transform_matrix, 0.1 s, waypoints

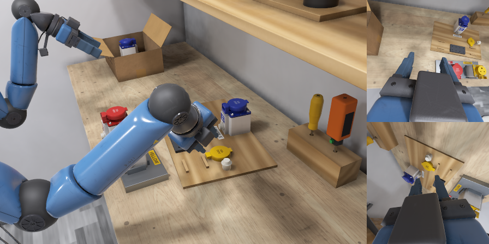R 693 -206 155, 49 40 -77, -80 -13 -58, 36. L 545 279 262, 76 -11 -64, -14 -99 0, 68. Base. Camera 423 -783 614, 30 79 -54, 92 -39 -7
right matrix: 0.334 -0.804 0.491 0.693 -0.906 -0.131 0.402 -0.206 -0.259 -0.580 -0.772 0.155; gripper: 0.036
left matrix: 0.639 -0.137 0.757 0.545 -0.086 -0.991 -0.107 0.279 0.764 0.004 -0.645 0.262; gripper: 0.068
base: 0.000 0.000 0.000

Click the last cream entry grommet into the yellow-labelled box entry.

right matrix: 0.217 -0.860 0.463 0.708 -0.903 0.004 0.430 -0.199 -0.372 -0.511 -0.775 0.145
left matrix: 0.644 -0.132 0.754 0.545 -0.086 -0.991 -0.100 0.278 0.761 0.000 -0.649 0.262
